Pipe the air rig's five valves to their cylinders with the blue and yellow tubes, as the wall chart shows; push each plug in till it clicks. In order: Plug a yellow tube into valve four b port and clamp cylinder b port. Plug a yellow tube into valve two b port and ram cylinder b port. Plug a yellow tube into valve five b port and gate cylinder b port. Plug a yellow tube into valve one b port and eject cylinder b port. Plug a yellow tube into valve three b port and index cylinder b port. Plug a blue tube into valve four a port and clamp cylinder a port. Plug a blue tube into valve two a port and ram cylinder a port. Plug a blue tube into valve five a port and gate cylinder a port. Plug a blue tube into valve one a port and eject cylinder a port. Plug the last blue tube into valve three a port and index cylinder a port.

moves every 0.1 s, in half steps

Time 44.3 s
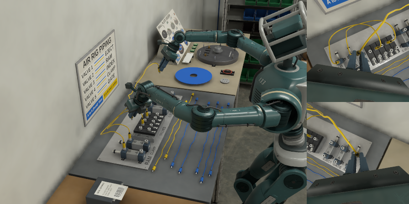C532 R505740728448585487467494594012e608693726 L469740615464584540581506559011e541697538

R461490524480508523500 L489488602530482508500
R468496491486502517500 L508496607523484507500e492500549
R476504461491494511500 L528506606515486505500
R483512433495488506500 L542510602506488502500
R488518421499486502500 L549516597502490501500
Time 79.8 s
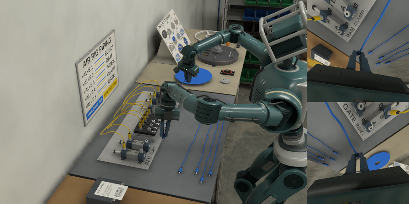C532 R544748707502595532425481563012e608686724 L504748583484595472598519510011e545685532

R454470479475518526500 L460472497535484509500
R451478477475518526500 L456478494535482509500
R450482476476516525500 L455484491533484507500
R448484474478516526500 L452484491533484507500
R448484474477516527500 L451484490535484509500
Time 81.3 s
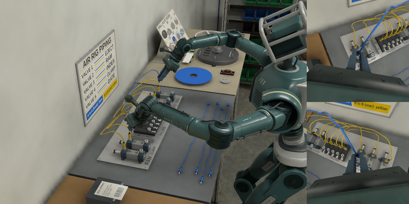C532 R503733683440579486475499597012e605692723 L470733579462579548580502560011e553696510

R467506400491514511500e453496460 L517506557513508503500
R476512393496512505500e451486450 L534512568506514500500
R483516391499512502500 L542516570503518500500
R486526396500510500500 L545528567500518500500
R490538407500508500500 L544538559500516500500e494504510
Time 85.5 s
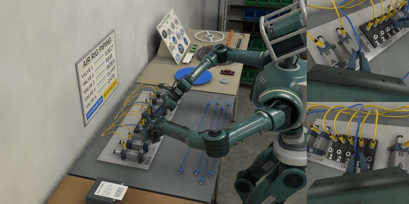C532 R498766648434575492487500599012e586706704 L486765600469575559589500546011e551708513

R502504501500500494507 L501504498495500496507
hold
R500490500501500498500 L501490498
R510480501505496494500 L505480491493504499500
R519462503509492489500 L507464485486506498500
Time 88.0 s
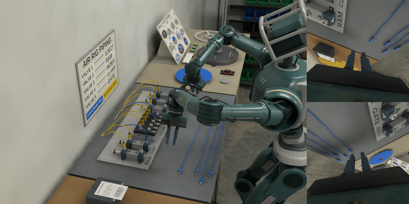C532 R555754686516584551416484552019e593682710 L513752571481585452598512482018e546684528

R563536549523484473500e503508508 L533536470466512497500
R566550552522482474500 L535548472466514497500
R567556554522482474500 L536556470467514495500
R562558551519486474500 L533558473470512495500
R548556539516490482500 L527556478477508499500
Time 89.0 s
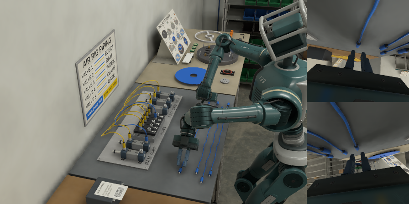C532 R576776702526564572406500534019e593694712 L524775561475564428594500467018e541696540

hold
R500500500 L499500502
hold
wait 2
R499510502 L497510503
R497520503501500498500e491508489 L495520503
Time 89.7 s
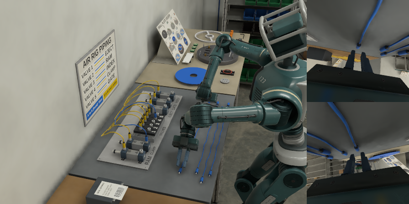C532 R576778702526564572406500534019e593695712 L523776562475565428594500467018e541696541

R497524503 L495526503
R498522499 L496524502500498500500
R500518500 L500520500
R500514500 L500514500
R500508500
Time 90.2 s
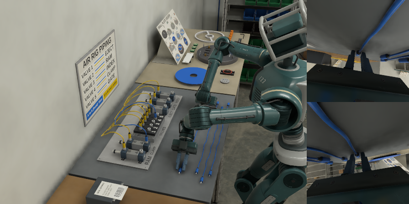C532 R575783702526564572406500534019e591698711 L522781562476564428595500468018e540700543

L500502500
hold
R500500500500498500481 L500500500500500500481
hold
hold
hold
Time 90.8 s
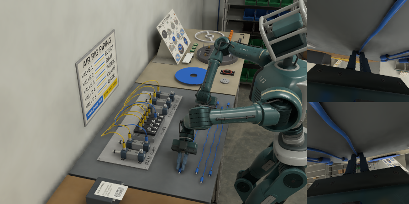C532 R575783702526564573406500533012e591698711 L522781562475564428595500468012e540700543

hold
hold
R496486499495504506500 L496488505506498502500
R490470497488508511500 L494472510513494503500
R484452491483512517500 L491452516523488504500
R481440489480514520500 L489440519527486505500
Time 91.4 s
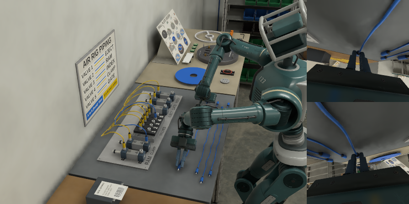C532 R573777701524571566408496538012e595693714 L521776564477570433596504472011e541696538

R476432488479514524500 L486434522532484506500
R475430489479516524500 L486434525533482507500
R475428489476516525500e546458529 L484432525533482507500e520462459
R474430488476516525500 L482432524533482507500
R469434490476516525500 L480436523533484507500
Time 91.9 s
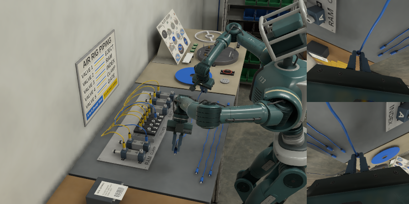C532 R567758698514587548417485553012e607683723 L518758570482587454598516491011e546686527

R465442489478516523500 L476444519532484506500
R457450489478516523500 L469452515532484506500
R451458490476516525500 L463460513533482507500
R444468489478516526500 L458470509533484507500
R439476488478516526500 L451478505534484506500
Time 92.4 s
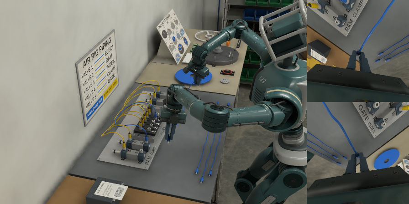C532 R555746695499596527430480568012e613680726 L509746574481596479597521511011e550685518

R435482489478514526500e502502501 L448484503534484506500
R433484490478514526500e502502501 L446486501533482507500
R431484491478516526500 L446484501533482507500
R433484490476516525500 L446484501533484507500e510506482
R433482490476516525500 L443482502533484507500
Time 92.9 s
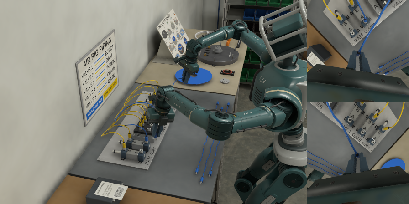C532 R537741693480598509445481581012e612682726 L495741575478597506593519532011e553688512

R433482490477516527500 L443482502533484507500
R433482490478516526500 L445482500533482507500
R431482491478514526500 L445482500533482507500
R431480491478514526500e490512497 L443482502533482507500
R433480492477516527500e490510497 L445482500532484509500
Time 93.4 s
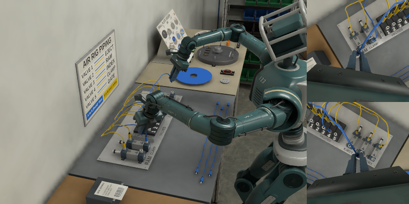C532 R519737690458591494461488591012e610686726 L480736575469590531585512551011e554691509

R432480484475516526500e485510493 L445480500532484509500
R431484470476516525500 L449482501532486506500
R435488444482516521500 L461488506527492505500
R443496419486516517500 L478496510520498504500
R457502400491512511500 L498504511513504503500
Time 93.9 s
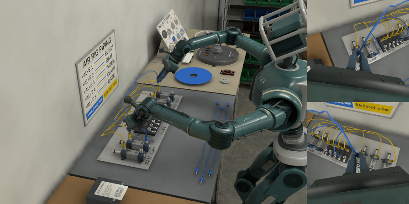C532 R501733679439578486477499597012e602688720 L469733577462578549580501561011e553695509

R469508395496508505500e447488444 L511508515506508502500
R478510394500506503500 L518512516503512500500
R479510395502506501500 L521510515500512500500
R482514395500508500500 L521512515500512500500
R482514395500508500500e451500421 L521514515500512500500
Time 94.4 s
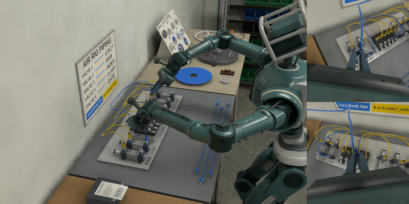C532 R494736651437577489484500599012e588686704 L473735580466577554585500553011e554698508

R484524399500506500500e455504420 L521524513500512500500
R487540410500504500500e463512426 L522536511500512500500
R497564442 L523558504
R505580473500502500500 L520574498
R508580491 L515572497e505516491
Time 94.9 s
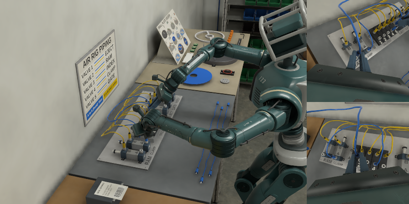C532 R492749632437577492488500599012e579692689 L479748582470577557589500546011e555702506

R505568497 L508562499
R503548500 L503546497
R502532501 L501534498
R502518501e500504500 L501518498
Re500498500 L500506500
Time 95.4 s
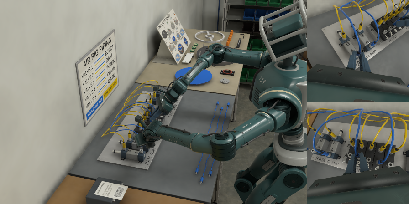C532 R493761632437577492488500599012e578698688 L480759582470577557589500546011e556705506

R500502500
hold
hold
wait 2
L500500500
R500502500 L500504500
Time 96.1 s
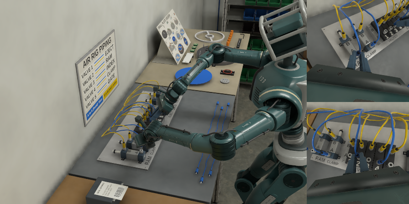C532 R493761632437577492488500599012e578698688 L480759582470577557589500546011e556705506

R503506500500500503500 L500508500
R503510500 L500512500501500498500
R501510498 L500510500
R500510500 L500510500
R500514500 L502514501
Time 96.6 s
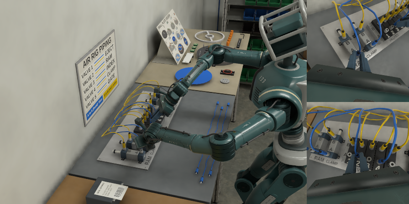C532 R493763632436576492488500599012e578699688 L480762582471577557589499546011e555706506

R500518500 L502520501
R500528500 L503528500
R501534498 L503534500
R503538500 L503538500
R501540498 L503540500
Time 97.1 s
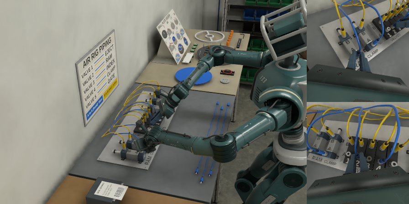C532 R493766632434574492488500599012e578702688 L480765582469575558588501547012e556708506

R503536500 L504536501
L504536501495502496500
hold
R503532500e498504493 L503532500e495506506
R503522500e498498496 L503522500
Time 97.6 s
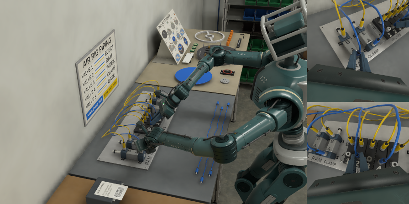C532 R493766632433574492488500599012e578702688 L480765582468574559588501547011e556708506

R501518498e498498496 L503518500
L503516500
hold
hold
R503510500501500496510 L503510500497502495510
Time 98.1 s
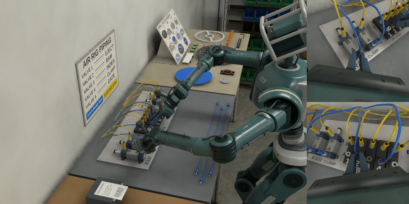C532 R493766632434575492488500599012e578701688 L480765582469575558589501546011e556708506

R501504498501500496507 L501504498497502495507
L500502500
R502492501 L500492500
R510480503502496494500 L505480494493502499500
R517464504508492488500 L509466487486504498500
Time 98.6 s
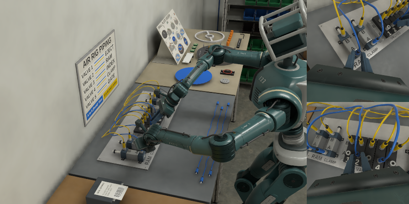C532 R495764632438578492486499599019e578700688 L480763581472578555589501545018e555707506

R529450509514488483500 L515450479477508499500
R541446517518484479500 L524448475473512498500
R552456526521482476500 L529456478469512497500
R558472534522482474500e513458516 L534474482467512495500
R560488544522482474500e514466520 L540488484467514495500
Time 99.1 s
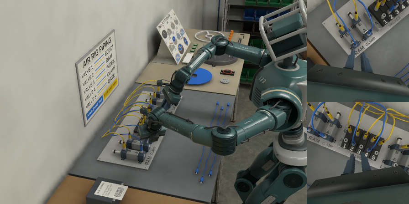C532 R507753638455589499470486594019e581688692 L488752575478591535593509534018e556699505

R563498549522482474500e516474524 L543498487469514497500
R565502550523482473500 L544502488469512497500
R565504550523484473500 L543500490467512495500e494478510
R565504550522484474500 L542500488467512495500e493474515
R565502550522482474500 L542500488467514495500
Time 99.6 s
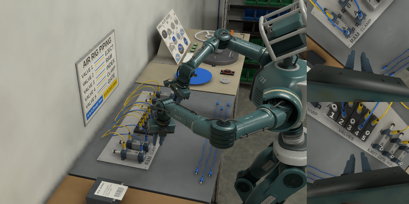C532 R524754651476596512451477584019e585683698 L499752572483598509597515520018e555693507

R566500552523482473500 L543500487466514497500
R564498552522484474500 L543498487469512497500
R564500552522484474500e514480515 L543500487469512497500
R564500552522482474500 L542498488467512495500
R565500550523482473500 L542498488467512495500
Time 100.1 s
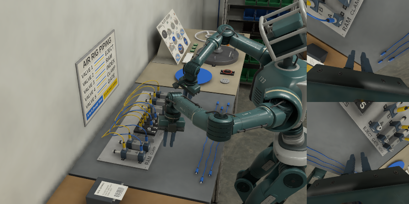C532 R542753664496596529432476569019e590679703 L510752569485597482599516504018e553689511

R564498552523484473500 L542498488467514495500
R564498552522484474500 L541496485467514495500
R564498552522482474500 L540496487467512498500
R565504553522482474500e512490510 L544502488467512498500
R568510556522482474500 L546510489467512495500
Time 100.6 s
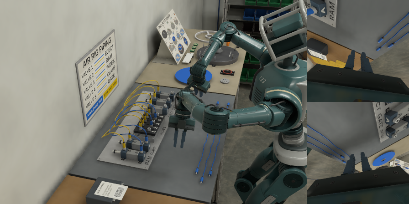C532 R559753678511587548417482553019e593676707 L522751565483588456598513488018e550686518

R571520561522484474500 L547520488467512495500
R574530564522484474500 L550530488467512495500
R576542562522484474500 L553540487470512495500
R576550562521484476500e505520515 L553548487471512497500e478520544
R571550558518486479500e504522514 L549550489474510496500e480524548
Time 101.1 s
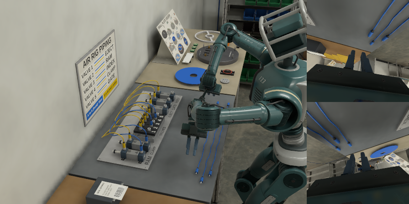C532 R579763694521572566407493537019e596680712 L535761562479573435597504474018e545689528

R565548553516488482500e502526513 L545548491476508498500e480518554
R551548541513490485500e496530507 L536548494483508498500e483512554
R533548529509494489500 L524546497489506498500e488516545
R517542514 L513540498
R506530505 L504532498498500499500
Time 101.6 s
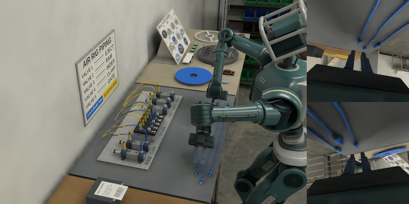C532 R589775702523564573405500531019e595687714 L542773560477565427595500469018e541694540

R500516500500500500500 L501518498
R500508500 L500508500
hold
hold
hold
R498510499500498500500 L497510500
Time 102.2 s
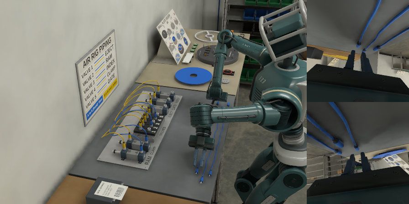C532 R589777702523564573405500531019e595689714 L542775560477565427595500470018e541696540

R496522499 L496522502499500502500
R497526500 L496528502
R500524500 L497526503
R500518500 L499522502
R500514500e500518503 L500514500
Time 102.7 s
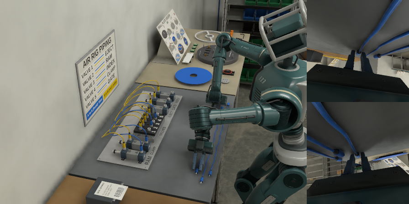C532 R588782702523564573405500530019e593693712 L541781561477564427595500470018e540700543

Re503514505 L500508500
R500504500 L500502500
R500504500500500500482 L500502500500500500482
hold
hold
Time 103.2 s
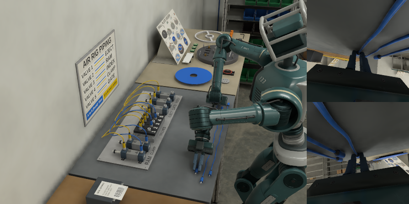C532 R589782702523564574405500530012e593695713 L541782561476564427595501470012e540701543

hold
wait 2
R490488499493502508500 L499488504508496499500
R485472495487506512500 L494470510516492500500
R484448491482512518500 L489448516525486505500
R479434490479516521500 L487438521530484508500
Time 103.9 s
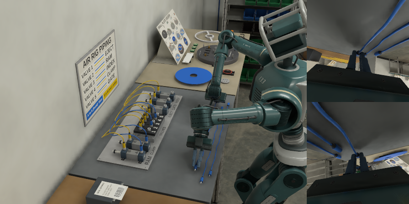C532 R586777701521571567406495534012e598689717 L540776563479571433597505475012e541696537

R475426489476516525500 L486430525533484507500e520448449
R474426488474516525500 L484428525533484507500
R474426488474516525500 L484428525533482507500
R472426489476518525500 L482430527533482507500
R467432495476518525500 L477436530535482509500
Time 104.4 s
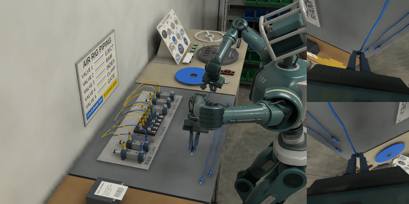C532 R579757698511588547415484551012e615679727 L536757569483587454599516494012e547685523

R461440503475518526500 L469444534535482509500
R453452512475516526500e551494520 L462456538533482507500
R445462518476516525500 L455464543533484507500
R438472526475518523500 L446472548535484509500
R433480535475516526500 L440480551535482509500e500500500
